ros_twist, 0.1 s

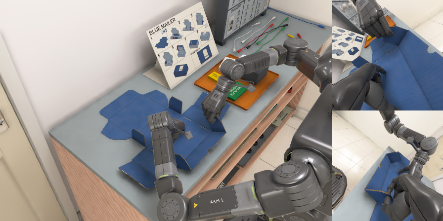R 412 -53 67, 0 1 -100, 5 100 1, 0, tips 18 38 105, 20 52 107, 6 44 66, -10 41 58, -21 41 53. L 491 91 14, 1 1 -100, -16 99 0, 68, tips 15 10 123, 14 -103 124, 6 -44 75, -10 -40 66, -22 -39 60. Base. Camera 28 738 952, 45 -56 -69, -78 -63 0

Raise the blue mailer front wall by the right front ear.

right_twist: {linear: {x: 0.116, y: -0.003, z: -0.042}, angular: {x: 0.00, y: 0.00, z: 0.00}}
right_gripper: {position: 0.000}
right_thumb: {thumb_x: 0.000, thumb_y: 0.000, thumb_z: 0.000}
right_index: {index_x: 0.000, index_y: 0.000, index_z: 0.000}
right_middle: {middle_x: 0.000, middle_y: 0.000, middle_z: 0.000}
right_ring: {ring_x: 0.000, ring_y: 0.000, ring_z: 0.000}
right_little: {little_x: 0.000, little_y: 0.000, little_z: 0.000}
left_twist: {linear: {x: 0.000, y: 0.000, z: 0.000}, angular: {x: 0.00, y: 0.00, z: 0.00}}
left_gripper: {position: 0.053}
left_thumb: {thumb_x: 0.000, thumb_y: 0.000, thumb_z: 0.000}
left_index: {index_x: 0.000, index_y: 0.000, index_z: 0.000}
left_middle: {middle_x: 0.000, middle_y: 0.000, middle_z: 0.000}
left_ring: {ring_x: 0.000, ring_y: 0.000, ring_z: 0.000}
left_little: {little_x: 0.000, little_y: 0.000, little_z: 0.000}
cmd_vel: {linear: {x: 0.000, y: 0.000}, angular: {z: 0.00}}
